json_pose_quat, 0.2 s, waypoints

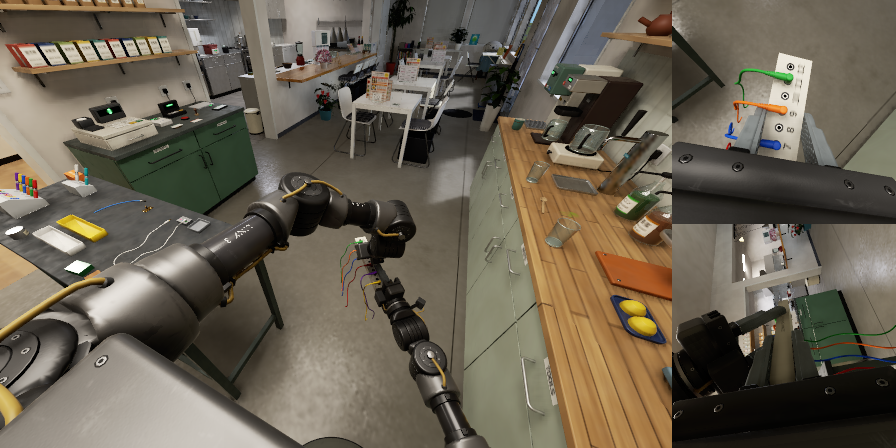R 614 103 108, 77 64 0, 0 0 -100, 19. L 667 159 117, 47 36 -81, 60 -80 0, 39. Head 24 41. Camera 128 34 726, 69 31 -66, 41 -91 0
{"right": {"position": [0.614, 0.103, 0.108], "rotation": [0.643, -0.639, 0.299, -0.298], "gripper": 0.019}, "left": {"position": [0.667, 0.159, 0.117], "rotation": [0.098, -0.901, -0.302, -0.296], "gripper": 0.039}, "head": [0.420, 0.721]}

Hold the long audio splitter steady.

{"right": {"rotation": [0.642, -0.640, 0.299, -0.299], "gripper": 0.000}, "left": {"rotation": [0.100, -0.901, -0.301, -0.296], "gripper": 0.000}}
